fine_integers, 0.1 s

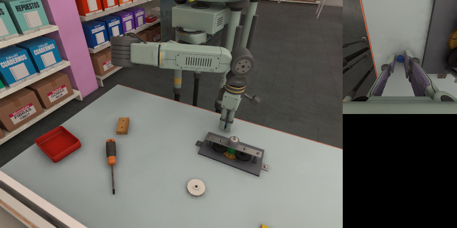R 421 287 20, 1 0 -100, 99 13 1, 22. Base. Camera 1002 440 520, -64 -45 -63, -57 82 0
42113,28655,2034,20677,23580,56,2174,0,0,0

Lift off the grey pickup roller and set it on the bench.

42113,28654,2037,20671,23582,54,3078,-5,3,0
